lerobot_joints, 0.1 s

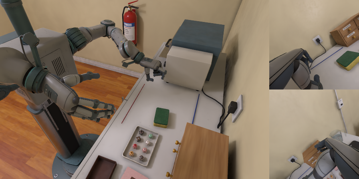R joints 160 68 51 131 -87 -55 153, 513 -101 370, 45 81 -37, 82 -54 -20, 93, tips 15 -10 122, 21 103 119, 4 105 123, -13 105 119, -28 102 98. L joints 133 102 43 139 -135 -59 82, 514 293 121, 46 -3 -89, -89 -12 -45, 24, tips 16 -18 106, 17 -77 105, 7 -36 86, -9 -31 78, -18 -32 70. Torso joints 780. Camera 742 -321 662, -38 63 -68, 86 51 -1
{"right_j1.pos": 160.1, "right_j2.pos": 68.2, "right_j3.pos": 51.4, "right_j4.pos": 130.8, "right_j5.pos": -87.0, "right_j6.pos": -54.6, "right_j7.pos": 152.7, "right_grip.pos": 100, "right_thumb_x.pos": 14.8, "right_thumb_y.pos": -9.7, "right_thumb_z.pos": 122.0, "right_index_x.pos": 21.3, "right_index_y.pos": 103.4, "right_index_z.pos": 119.1, "right_middle_x.pos": 3.9, "right_middle_y.pos": 105.1, "right_middle_z.pos": 122.9, "right_ring_x.pos": -12.5, "right_ring_y.pos": 105.4, "right_ring_z.pos": 119.5, "right_little_x.pos": -28.3, "right_little_y.pos": 101.5, "right_little_z.pos": 98.4, "left_j1.pos": 133.3, "left_j2.pos": 102.4, "left_j3.pos": 42.7, "left_j4.pos": 138.8, "left_j5.pos": -135.1, "left_j6.pos": -59.3, "left_j7.pos": 82.3, "left_grip.pos": 25, "left_thumb_x.pos": 16.1, "left_thumb_y.pos": -18.1, "left_thumb_z.pos": 106.1, "left_index_x.pos": 16.6, "left_index_y.pos": -77.5, "left_index_z.pos": 105.2, "left_middle_x.pos": 6.7, "left_middle_y.pos": -36.2, "left_middle_z.pos": 86.1, "left_ring_x.pos": -8.7, "left_ring_y.pos": -31.3, "left_ring_z.pos": 78.5, "left_little_x.pos": -17.8, "left_little_y.pos": -32.1, "left_little_z.pos": 69.8, "t1.pos": 780.0}

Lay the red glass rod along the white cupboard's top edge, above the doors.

{"done": true}
